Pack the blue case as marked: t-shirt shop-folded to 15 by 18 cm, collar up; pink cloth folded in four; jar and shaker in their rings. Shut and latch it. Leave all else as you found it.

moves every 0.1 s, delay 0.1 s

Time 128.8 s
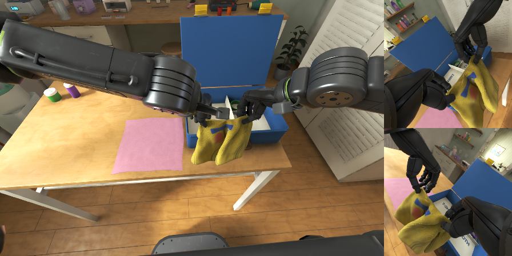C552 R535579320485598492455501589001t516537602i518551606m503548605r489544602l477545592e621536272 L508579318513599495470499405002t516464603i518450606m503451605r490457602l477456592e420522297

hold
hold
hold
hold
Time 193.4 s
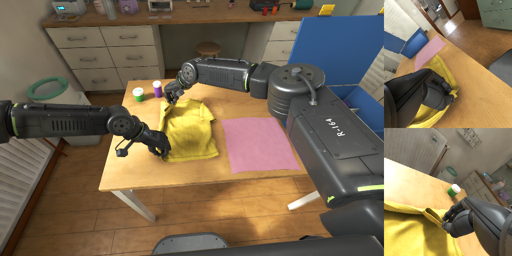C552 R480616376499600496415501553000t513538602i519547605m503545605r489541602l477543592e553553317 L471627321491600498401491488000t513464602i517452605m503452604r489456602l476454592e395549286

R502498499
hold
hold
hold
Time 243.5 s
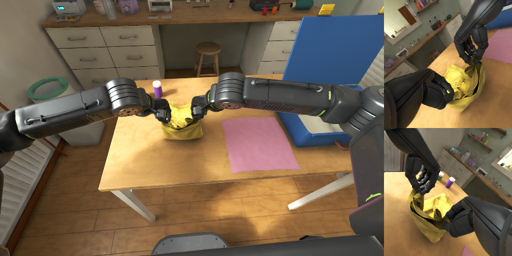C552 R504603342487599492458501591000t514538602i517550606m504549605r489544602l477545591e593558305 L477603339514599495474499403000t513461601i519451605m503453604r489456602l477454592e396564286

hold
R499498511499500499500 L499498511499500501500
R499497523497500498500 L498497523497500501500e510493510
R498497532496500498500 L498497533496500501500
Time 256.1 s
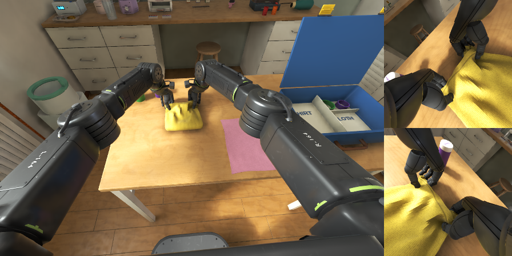C552 R501629384501592462461536585004t514536601i517551604m503553604r489550603l477551592e542567314 L473629381506592462476464410002t514462601i518449604m503447605r490450602l477449592e444569305

Rm501495499r500499499 L500499496t501491496m500505498r500501500l500501500
R501498496t501510496l500499500 Lt500494498i500507498m500504499r500501500l500501500
Rt502515493i499489496m500493498r500499500l500499500 Lt501488494i500510496m501506498
Rt502516492i499488496r500499500 Lt502486493i500512496m501507498r500501500l500501500
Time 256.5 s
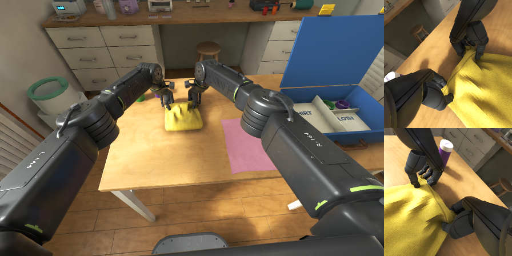C552 R501629383501592462461536585003t514536602i518551604m504552605r489548602l477550592e542567314 L473629380506592462476464410001t514462601i517449605m503447605r490451602l477450592e443569305

Rt502517492l500499500 L500498497t502485493
Rm500493497r500498500l500499500
Ri500487495l500499500 Li499513495m500507497r500501500l500501500
Rt502518491m501492497l500499500 Lt501484492r500502500
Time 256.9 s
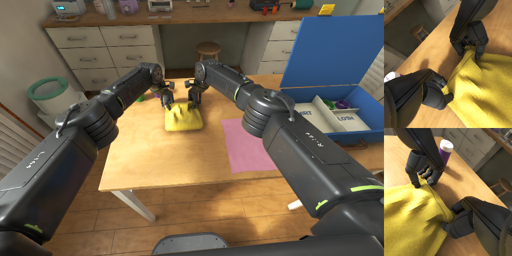C552 R501629383501592462461536585002t514536602i518551605m503552605r489547602l477549592e543567314 L473629380506592462476464410000t514461601i518449605m504448605r490452602l476451592e443569305

Lm500508497l500501500
Rl500499500
Li499514495
Ll500501500
Rr500499500
hold
Lr500501500
R501499496 L499499496m500507497
hold
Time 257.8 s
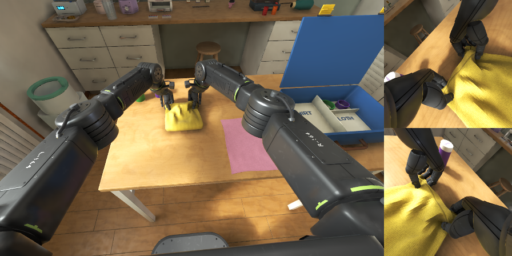C552 R501629383501592462461536585002t514536602i519551605m504552605r489546602l477547592e543567314 L473629380506592462476464410000t514461601i518449605m503449605r490454602l476453592e443569305

hold
R500499497 Lt502484492i499515495
hold
Lt501483491m501507497l501501500
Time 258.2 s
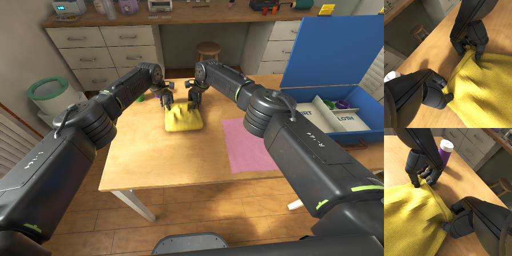C552 R501629383501592462461536585002t514536602i519551605m504552605r489546602l477547592e544567314 L473629380506592462476464410000t514461602i518449605m503450605r490455602l476453592e442569305

Li499515494
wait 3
Lt501482491
hold
R501496497 L500496497501500500500r500501500
R501493496502500501500 L500493497502500500500e492496500
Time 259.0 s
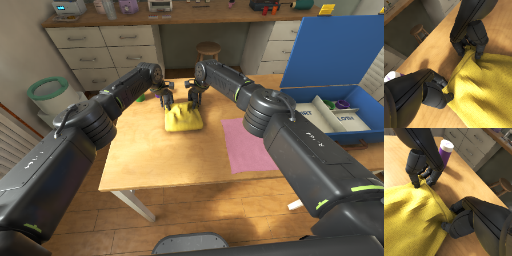C552 R501629383501592462461536585002t514536602i519551605m504552605r489546602l477547592e544567314 L473629380506592462476464410000t515461602i519449606m503450605r490455602l477454592e442569305

R501488495503500502500 L500488496503500499500l500501500
R501484494504500502500 L500484495504500499500m500507497
R501482493504500502500 L501482493505500498500
R501481493504500502500e524490500 L501482493505500499500
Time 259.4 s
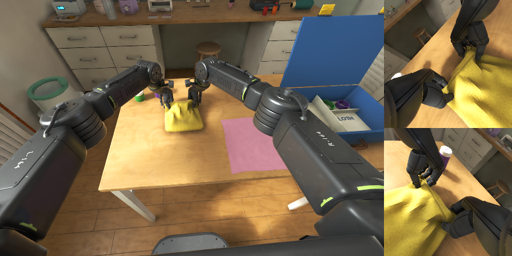C552 R501625382499594465460532586002t514536602i519551605m504552605r489546602l477547592e550567315 L473625379506594465475468409000t515461602i519449606m503451605r490456602l477454592e436568304

R501482492504500502500e522491500 L500482492504500498500
R501482492504500502500 L500482492504500499500
R502482491504500502500 L500482492504500498500
R501482491504500502500 L500482491504500499500i498516494
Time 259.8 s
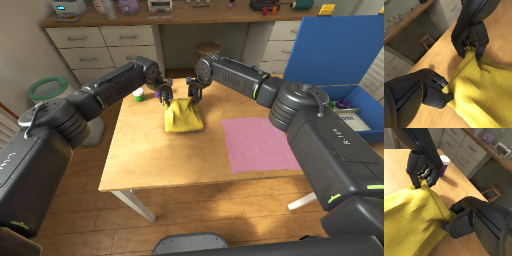C552 R501620380498595470459527587002t514537602i519551605m504552605r489545602l477547592e559563315 L473620377508595470475473407000t515461602i519449606m503452605r490456602l477455592e428566303

R501482490503500502500 L500483491504500499500
R501484491503500502500i498486495 L500484490503500499500
R501487492502500502500 L500487492502500499500
R501491493 L501490493502500499500m501507497
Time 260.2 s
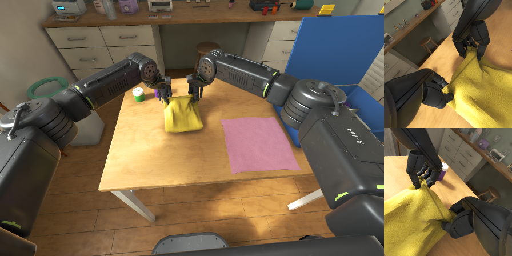C552 R501614378495596474459522588002t514537602i518551605m504552605r489545602l477547592e566561315 L473614375509596475475478406000t514461602i517449606m502452605r490456602l477455592e422565301

R501494496501500501500
Rm500492497l500499500
Lt502482490
hold
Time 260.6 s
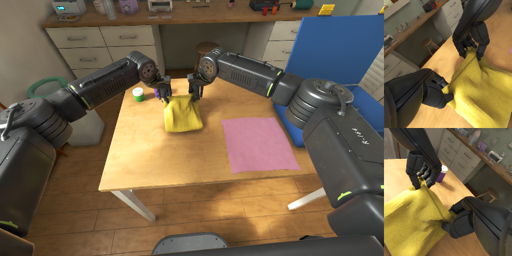C552 R501612377494597475459521589002t514536602i518550605m503551606r489545602l477546592e568561315 L474613374509597476475479406000t514461602i517449606m503452605r490456602l477455592e420564301

Rt502519491 Lr500501500
Rr500499500
hold
Ri499485494m500491496
R500500500 L500499500
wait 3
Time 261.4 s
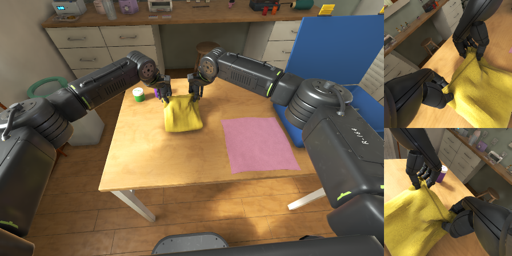C552 R501613377494597475459521589002t514537602i517551605m503551606r489545602l477546592e568561315 L474613374509597476475479406000t514461602i517449606m503452605r490457602l477455592e420564301

R500498497 L500498498
R500496496 L500496496
R501493493501500501500 L500493493501500500500
R501490491502499501500 L500490490502500500500
R501486488502499501500 L501487488503499500500
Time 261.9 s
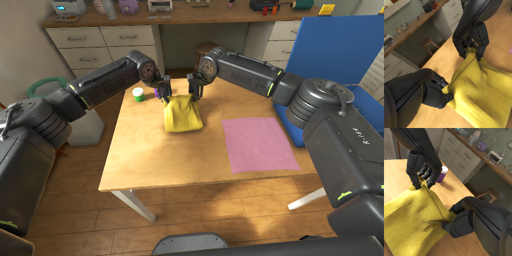C552 R501612376494597475459520589002t514537602i517551605m503551606r489545602l477546592e569560314 L474612374509597476475479405000t514461602i517449606m503452605r490457602l477455592e419564300

R501483485502499502500 L501484485503499500500e487491496
R502480482503499502500 L501480483503499500500
R503478481503499503500e518490496 L502477481503499500500
R503476480503499503500 L502476480504499500500
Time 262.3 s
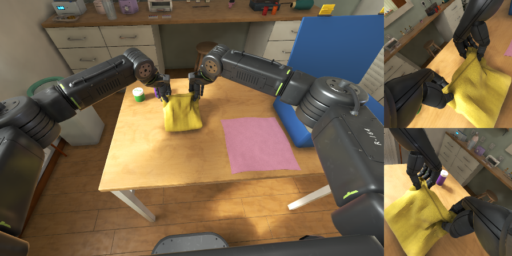C552 R502607372492597478457517589002t514537602i517551605m503551606r489545602l477546592e574559313 L474607370509598480476483405000t514461602i517449606m503452605r490457602l477455592e414561299

R503475479502499503500 L503475479504499500500
R504475479503499503500 L504475478504499499500
R505475479 L504474479504499499500
R507474480503499502500 L506474480503498500500
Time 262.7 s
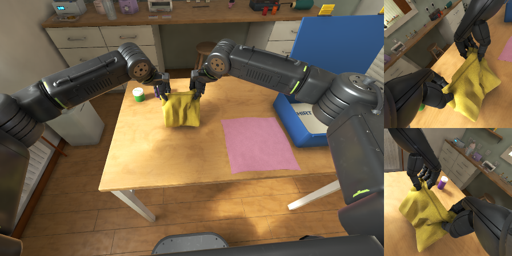C552 R503599366489598481456512589002t514537602i517551605m503551606r489545602l477546592e581555311 L475599363510598485477488403000t514461602i517449606m503452605r490457602l477455592e409558296

R507474482503499502500 L506474482503498500500e493483497
R507474484502499503500 L508474484503498501500e496476499
R508473487502499503500e509495496 L509474487503498501500e499471500
R510472489501499503500e513488493 L510472489503498501500e503468501
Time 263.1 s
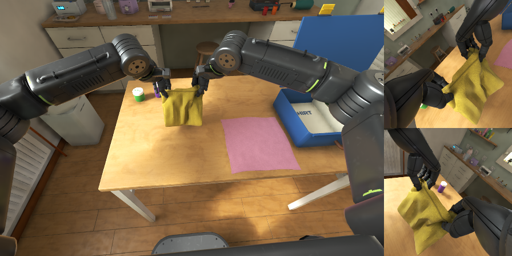C552 R505590360487598485455508589002t514537602i517551605m503551606r489545602l477546592e587552309 L477590358510599490479492403000t514461602i517449606m503452605r490457602l477455592e406552295

R512471491501498502500 L512471491502498501500e505468501
R515471492501498502500 L515470492502498501500e509467502
R516470493501498502500 L517471493502498501500e513467503
R518472495501499503500 L518473495502498501500e515468503
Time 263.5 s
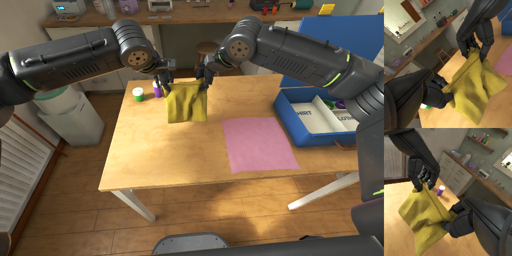C552 R508581357484598486453505588002t514537602i517551605m503551606r489545602l477546592e592548306 L481581355509599493481495402000t514460602i517449606m503452605r490457602l477455592e407542295

R519475497501499503500 L519475496502498501500e516473503
R519478499501499502500 L519478499502498501500e519476504
R519481501501498501500 L519481501502498501500e521477504
R519483504 L520483504e523481505
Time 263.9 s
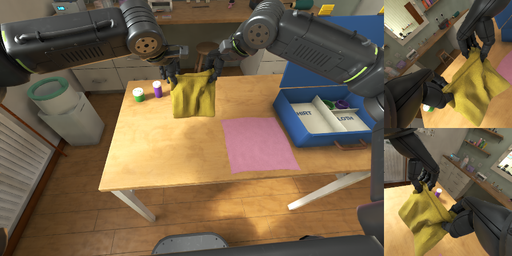C552 R514573356481597487452502588001t514537602i517551605m503551606r489545602l477546592e597546303 L487573354508600496484497401000t514460602i517449606m503452605r490457602l477455592e412532297

R520485506500499501500 L521485506501499501500e524486506
R521486510500499501500 L521486509501499501500
R522487512500499501500 L522487512501499501500
R523488515 L523488515502499501500
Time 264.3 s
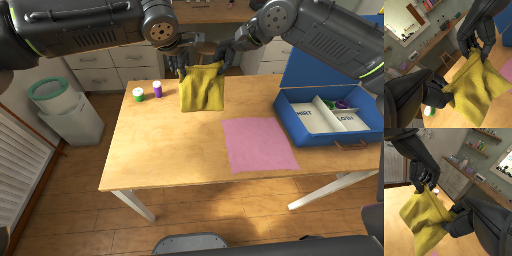C552 R521567359481597487450501587001t514537602i517551605m503551606r489545602l477546592e600545301 L494568356507600497485498401000t514460602i517449606m503452605r490457602l477455592e420526298

R523489517501499501500 L524489517502499501500
R522491518 L523491518
R521493518 L521493518501499501500
R518495516500499500500 L517495516
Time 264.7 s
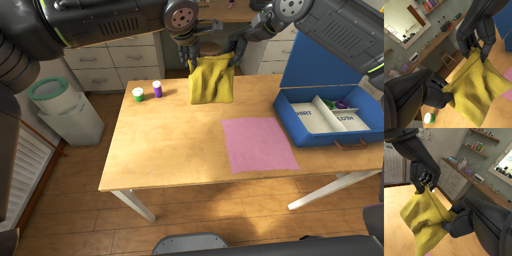C552 R529564365480597487449500586001t514537602i517551605m503551606r489545602l477546592e601544300 L502564362505600498486499401000t514460602i517449606m503452605r490457602l477455592e430525301

R514497513 L514497513501499500500
R509498510 L510498509
R506498506501500500500 L506498506501499500500
R503498503 L503499502
